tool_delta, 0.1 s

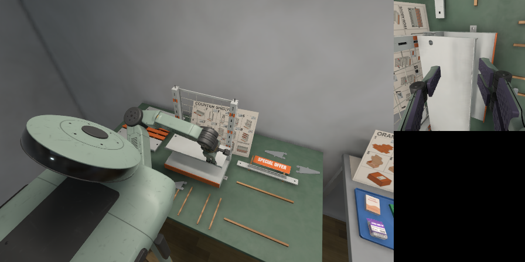R 70 811 636, 17 92 36, -37 39 -84, 57. Base. Camera 1796, -2 70 71, 100 2 0

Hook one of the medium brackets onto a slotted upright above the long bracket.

R500500501 B505463500
